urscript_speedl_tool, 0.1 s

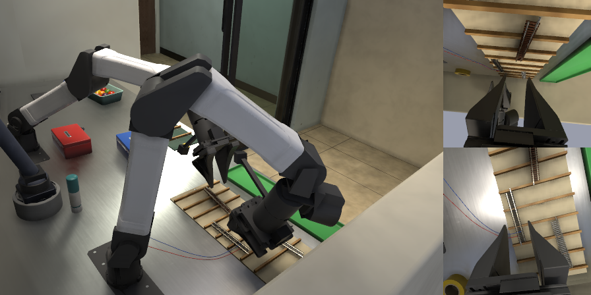R 71 508 587, -25 90 35, 79 -2 61, 36. L 26 503 724, 42 72 -56, 83 -5 55, 35. Camera 574, 4 49 87, 100 -7 0

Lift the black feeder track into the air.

speedl(in_tool([0.000, 0.000, 0.000, 0.00, 0.00, 0.00]), a=5) # right
rq_move(133) # right
speedl(in_tool([0.005, 0.005, 0.013, 0.00, 0.00, 0.00]), a=5) # left
rq_move(136) # left
